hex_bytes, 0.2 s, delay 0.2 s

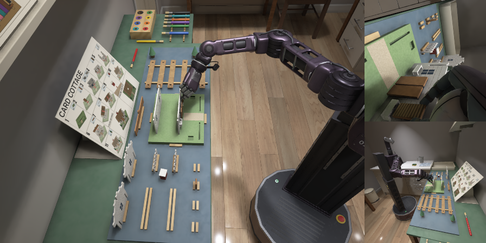R -30 769 720, -59 81 4, -6 0 -100, 9, tips 13 24 104, 13 54 105, 6 38 53, -9 35 47, -18 35 43. Base. Camera 877, -4 80 60, 100 5 0

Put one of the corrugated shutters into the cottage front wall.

7F97FE80281081F7F4FFF800800800800800800800800800800800800800800800800800800
